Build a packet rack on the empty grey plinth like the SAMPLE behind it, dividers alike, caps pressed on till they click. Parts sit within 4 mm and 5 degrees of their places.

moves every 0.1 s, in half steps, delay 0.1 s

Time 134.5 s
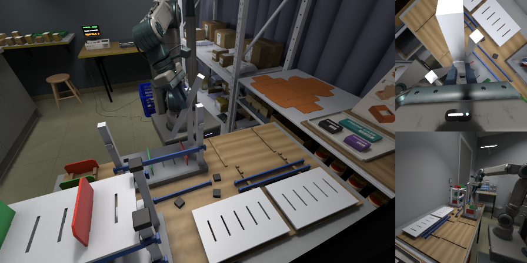C539 R483582385543589482462500408019e470529482

R363500481489548482500
R363504483489548482500
R363510483487548483500
R362516485483550486500
R363524483481552488500
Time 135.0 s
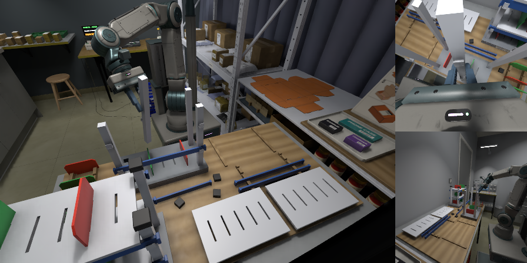C539 R448584381543578454427500431019e469529481

R368532485479554487500
R395546485479552487500
R426552489480546489500
R464548495489528494500
R486536498496512499500
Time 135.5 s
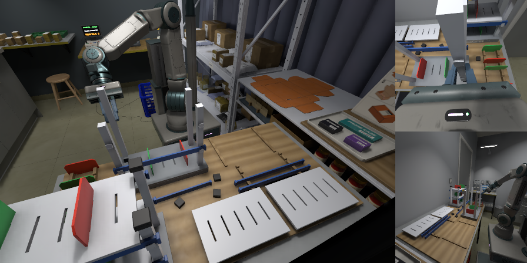C539 R425595378527564428406500465019e468528477

R501520498
R503508499
hold
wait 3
R501502503
R501504504
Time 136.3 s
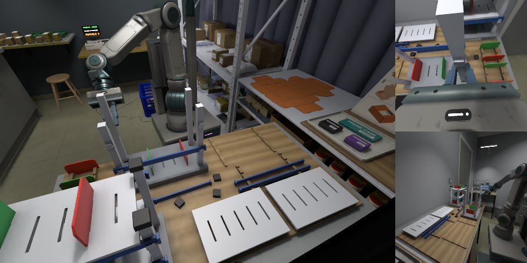C539 R425597377526564428406500465019e468528476

R501508504498500499500
R499510502
R500512500
R500512500
R500512500
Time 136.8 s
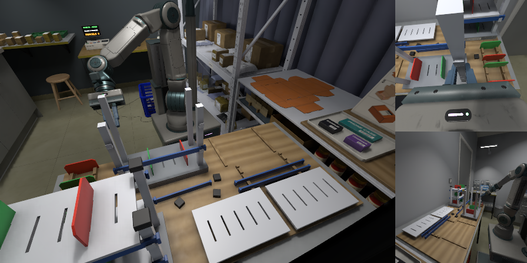C539 R425600378526564428406500465019e468528476

R500512500
R500512500
R500512500
R500512500
R500512500
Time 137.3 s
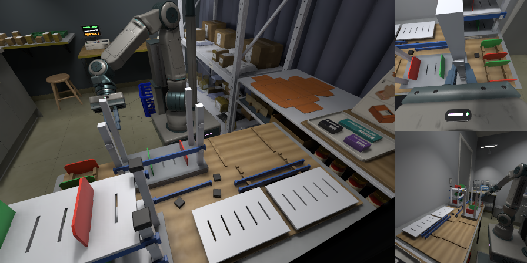C539 R425603378526564428406500465019e467528474

R500512500
R500510500
R500506500
hold
hold
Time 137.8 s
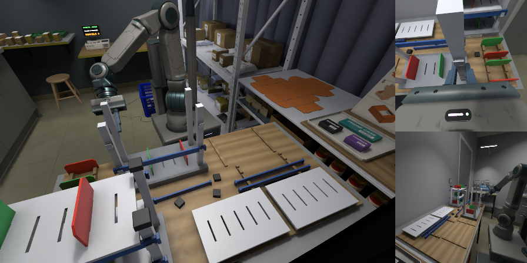C539 R425605378526564427406500465019e467528473

R500500500
hold
hold
hold
R500500500500500500511
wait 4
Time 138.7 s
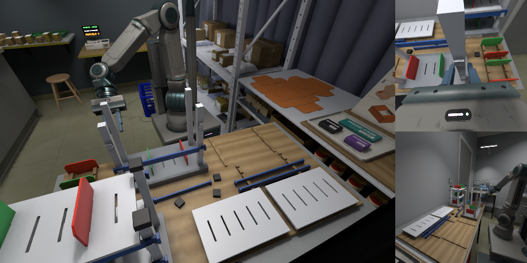C539 R425605378526563427406500465030e467528473

hold
hold
hold
R498486508
R495468515
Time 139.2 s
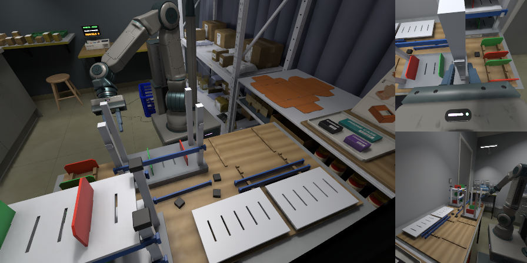C539 R425605378526564427406500465030e467528473

R491440527502496501500
R489420534506492502500
R487400542510486503500
R488388544511482506500
R495388536512480508500
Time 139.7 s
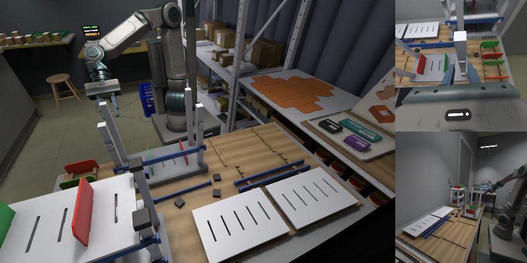C539 R423590385529566431408500461030e469529481

R502398521512480510488
R513422498511484512500
R524448476510484514500
R544480455513480517500
R561506440517472518500
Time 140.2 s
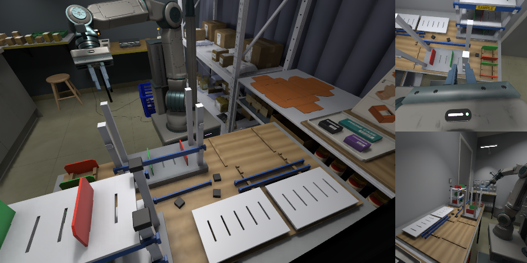C539 R424567389531576443415496447018e469529482

R582530434521460519500
R594544436525448521500
R599554441524440522500
R599560446524438524500
R596566451521436526500
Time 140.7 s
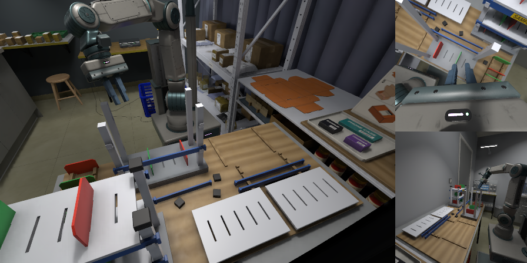C539 R446576372532591474446495416018e469528462

R590570449519436527500
R581576444515440526500
R574582440509446524500
R561590435504454520500
R547598433501460515500
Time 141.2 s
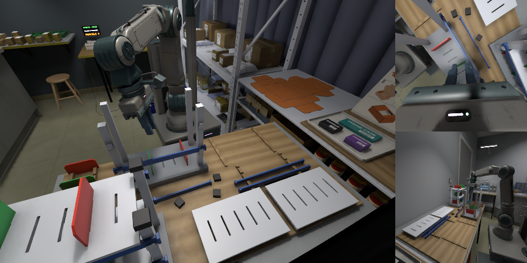C539 R467594358516599500495501400018e474531442

R530606432499470510500
R519610435496476507500
R509614444495476509500
R506614454495474509500
R503606470494474511500
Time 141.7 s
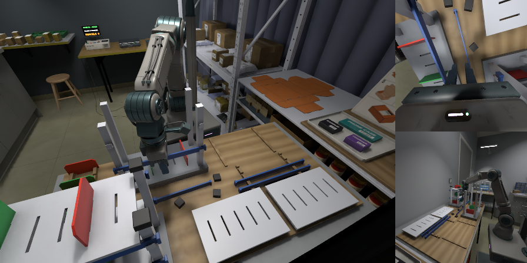C539 R474622342506600502521501402018e478538422

R497588482494478511500
R498560493496484507500
R499538497497490503500
R498516499
R499506502499500502500
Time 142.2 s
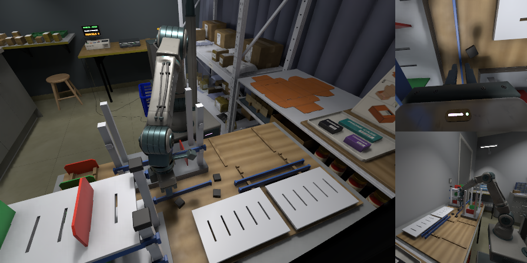C539 R474638338500600500535500406018e480542417

R500500500
hold
hold
hold
R500520500
R499540502500502500500
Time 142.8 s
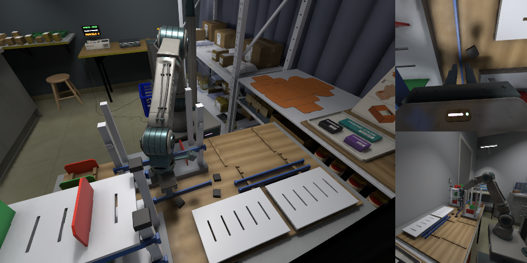C539 R474639338500600499535499406018e480542416

R499550502
R500540500
R500522500
hold
hold
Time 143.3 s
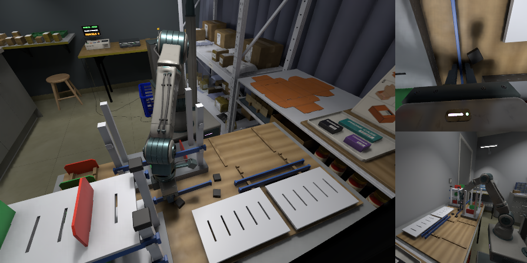C539 R474648338500600500534500406018e480544413

R500500500500500500482
hold
hold
hold
hold
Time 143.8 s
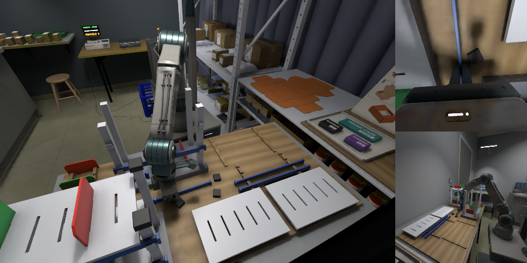C539 R474648338500600499534500406005e480544413

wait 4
R500482500
R500460500
R497430501
R495408503
R492386506
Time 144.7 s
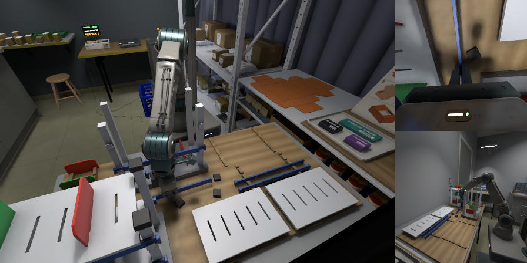C539 R473641339500600499534500406005e480542416

R489372509499502497500
R488368513
R487368515
R487368515500502500500
R484370516
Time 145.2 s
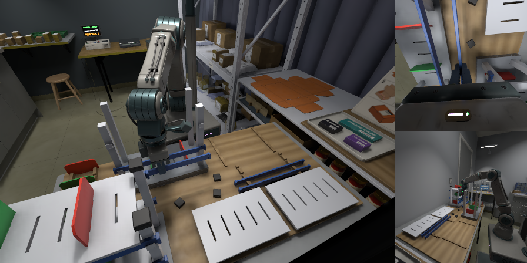C539 R471610341501600499533498406005e477536428

R479372525498502499500
R476376534
R468382548
R462392561
R452410579498498499500
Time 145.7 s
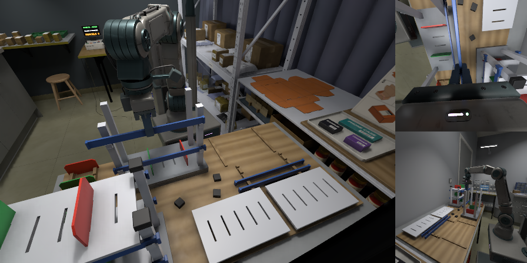C539 R464576351501600497532497405005e474531439

R445428594
R441452605497498501500
R443474612499498502500
R453506613
R465534609501498503500
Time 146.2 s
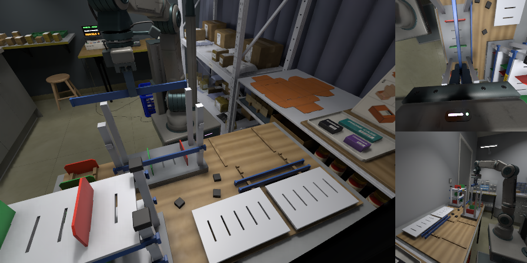C539 R451563376501600495534495406005e470528463

R485568594
R502592580503500503500
R516612562504502501500
R524620543504502501500
R526622525504502501500
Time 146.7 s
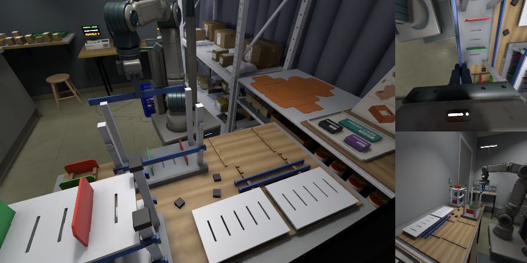C539 R449584396499600497533498406005e469529484

R527620509
R522606490
R517584480
R511556478
R507534483500502500500
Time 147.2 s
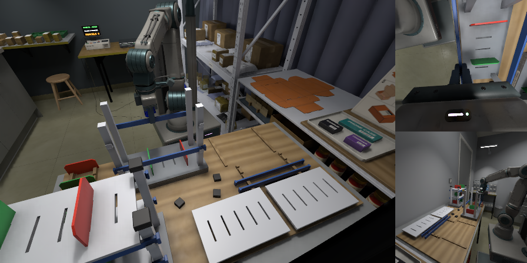C539 R455611396499600499533499406005e469529479

R503514490
R501504496
hold
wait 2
R501500498
R502502494500498500500
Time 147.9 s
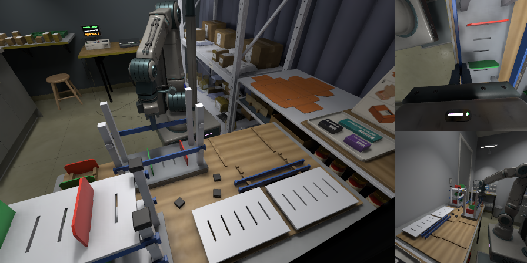C539 R456614394499600499532499405005e470528477

R504504493
R504504493
R504504493
R502506492501498498500
R502508494
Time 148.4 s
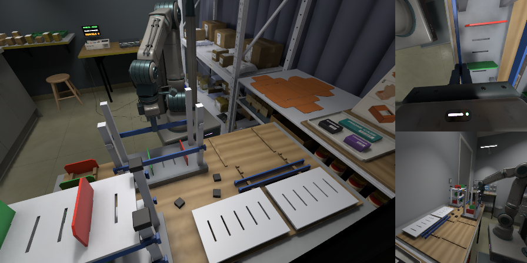C539 R456615392498600499533499406005e470528475

R501508498500500500500
R500506500
R500506500
R500508500
R499508502
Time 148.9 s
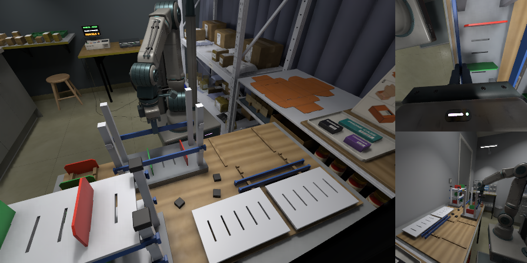C539 R457617392499600499534499406005e470528473

R499508502
R499510502
R500512500
R500512500
R500508500
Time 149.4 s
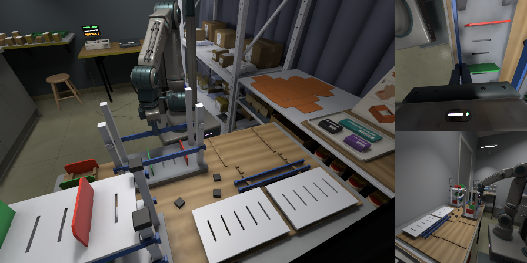C539 R457619392499600499533499406005e470528472

hold
hold
R500502500499500502513
hold
hold
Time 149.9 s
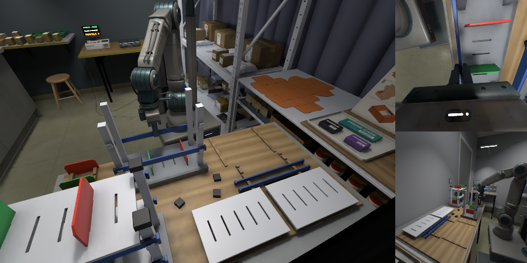C539 R457620392499600499533499406018e470528472

hold
hold
hold
hold
hold
R500482500
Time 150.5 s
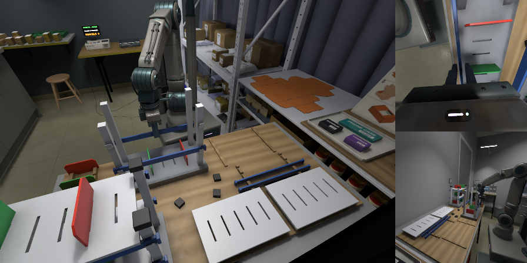C539 R457620392499600499533499406018e470528472

R501462498
R504444493496510499500
R510436482492522498500
R525430455488530498500
R540430429484534499539
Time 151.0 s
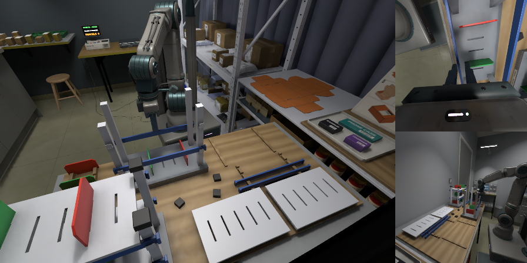C539 R459607388499600494521494402018e470528476

R551436405483532501500
R558442397483528501500
R564450392482526503500
R570456392485528501500
R578464399485532500500
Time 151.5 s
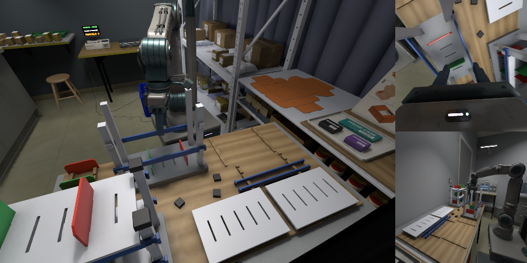C539 R472594366495598481498481402057e472528465

R587474404488538498500
R598486416489548494500
R606498425490554491500
R612514437490558491500
R615530449490558491500
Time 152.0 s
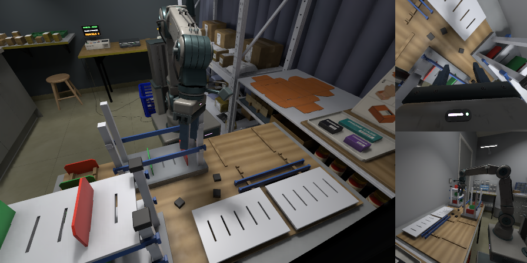C539 R495589344491596475461474412057e478530445

R616546459489554494500
R612556466490548499500
R606566471492542504500
R603574474493538508500
R598578477494534511500
